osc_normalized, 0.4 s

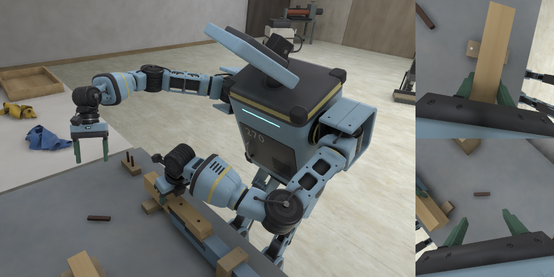R 657 -292 184, 20 36 -91, 87 -50 0, 77. L 499 -68 83, 0 -33 -94, -100 1 0, 44. Base. Camera 884 564 742, -57 -65 -50, -77 64 4

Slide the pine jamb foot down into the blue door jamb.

[0.000, 0.000, 0.000, 0.000, 0.000, 0.000, -0.40, 0.000, 0.008, -0.127, 0.000, 0.000, 0.000, 0.38, 0.000, 0.000, 0.000]
